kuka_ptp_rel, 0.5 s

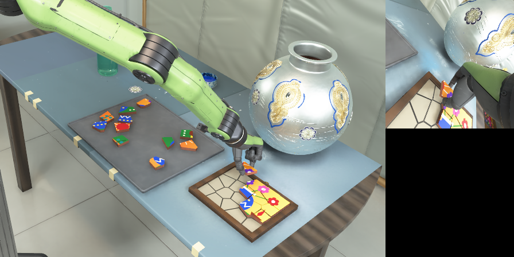R joints -50 66 51 1 94, 106 -762 58, -15 -18 -97, 71 -71 2, 17, tips 15 25 124, 15 68 125, 7 44 63, -10 42 56. Torso joints 774. Base. Camera -937 -482 932, 81 -9 -58, -5 -100 8

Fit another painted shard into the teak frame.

PTP_REL {A1 8.78, A2 -5.44, A3 -6.97, A4 2.90, A5 -9.08}
GRIP(1.9)
